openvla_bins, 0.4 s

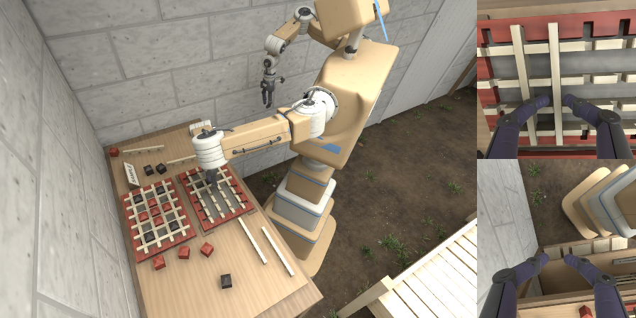R 147 -293 1292, -1 68 73, 28 70 -65, 20, tips 0 -19 146, 0 18 147. L -121 105 1082, -2 67 75, 46 67 -58, 19, tips 0 18 145, 0 -18 146. Base. Camera 1718, 1 -69 -73

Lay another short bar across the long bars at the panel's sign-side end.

128 128 128 128 128 128 42 128 128 128 128 128 128 142 132 88 125 155 161 39 128 128 128 128 128 128 128 128 128
